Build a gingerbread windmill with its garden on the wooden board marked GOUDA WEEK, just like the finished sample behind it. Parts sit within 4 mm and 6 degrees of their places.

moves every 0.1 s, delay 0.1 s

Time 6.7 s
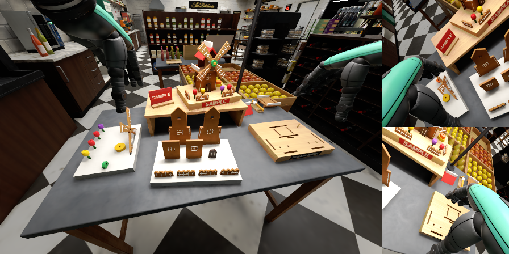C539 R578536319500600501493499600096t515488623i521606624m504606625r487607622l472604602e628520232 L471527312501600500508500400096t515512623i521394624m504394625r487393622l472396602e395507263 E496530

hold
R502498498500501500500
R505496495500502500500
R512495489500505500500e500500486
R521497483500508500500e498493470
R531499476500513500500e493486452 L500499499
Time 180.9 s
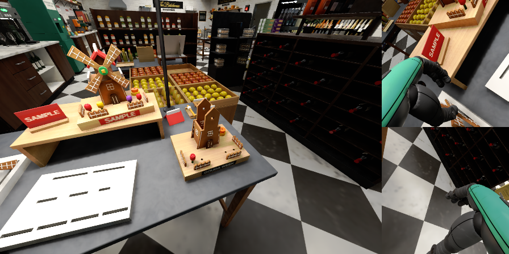C539 R620539288500600501557499582096t515488623i521606624m504606625r487607622l472604602e616520188 L353560301502600502480503402042t515481624i524425625m506425625r490460566l479461559e375537203 E496530

L445519474
L448525473499498501500
L452530471
L457533472
L463533474
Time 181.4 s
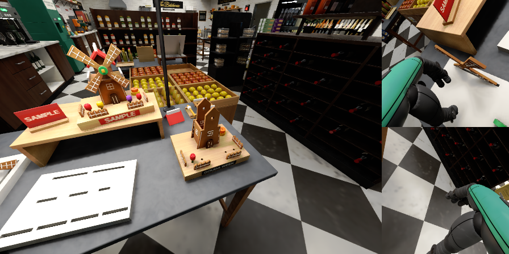C539 R620539288500600501557499582096t515488623i521606624m504606625r487607622l472604602e616520188 L326572287501600501483502401042t515481624i524425625m506425625r490460566l479461559e375537204 E496530

L470531478
L477527482
L484521487
L489516491
L494509495
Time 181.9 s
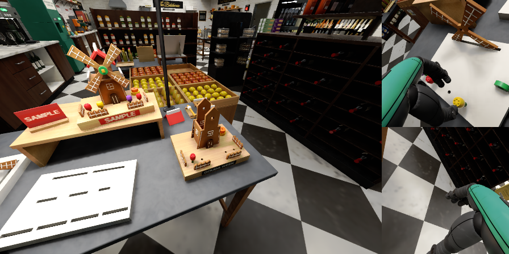C539 R620539288500600501557499582096t515488623i521606624m504606625r487607622l472604602e616520188 L313586277501600502483502401042t515481624i524425625m506425625r490460566l479461559e375538208 E496530

hold
hold
L501508499499500500500t500498500i500501500m500501500
L501515499t500495500i500505500m500505500
L501518500m500505500
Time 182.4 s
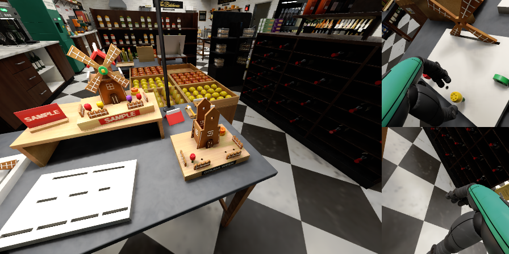C539 R620539288500600501557499582096t515488623i521606624m504606625r487607622l472604602e616520188 L312590276501600501483501401040t515480624i524426625m506425625r490460566l479461559e374538209 E496530

L500515500t500496500i500505500m500505500
L500508500t500497500i500505500m500505500
L500502500t500497500i500505500m500505500
Lt500497500i500505500m500505500
Lt500497500i500505500m500505500
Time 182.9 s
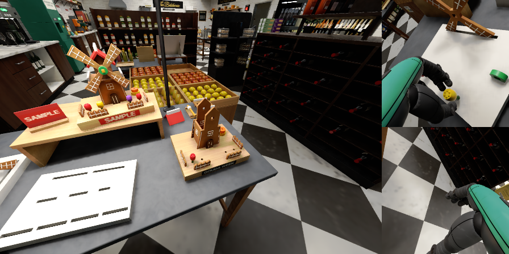C539 R620539288501600501557499582096t515488623i521606624m504606625r487607622l472604602e616520188 L312595276501600501483501401027t515475624i524433625m506433625r490460566l479461559e374539209 E496530

Lt500496500i500505500m500505500
Lt500496500i500505500m500505500
Lt500496500i500505500m500506500
Lt500501500i499500500m500506500
Lt500496499i499502499m500501499
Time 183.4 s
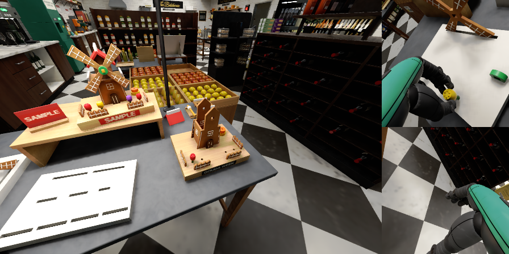C539 R620539288501600501557499582096t515488623i521606624m504606625r487607622l472604602e616520188 L312595276501600501483501401016t515472625i524440626m507441626r490460566l479461559e374539209 E496530

Lt501491498i499504499m500502498r500499498l500500499
Lt501489498r500500497l500500497
Lt501491498i499504499r500500497l501500497
Lt501491498i499506498m499504498r500500497
Lm499505498r500500497l501499498
